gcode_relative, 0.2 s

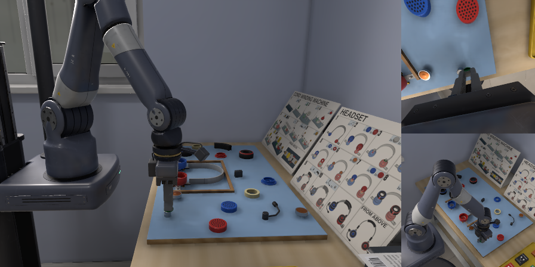R 356 -188 64, 0 1 -100, 0 -100 -1, 14. Base. Camera 396 -834 409, 6 97 -25, 100 -6 1

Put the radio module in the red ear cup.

G91 G1 X3.8 Y44.8 Z12.2 A0.0 B0.0 C0.0 S6.8
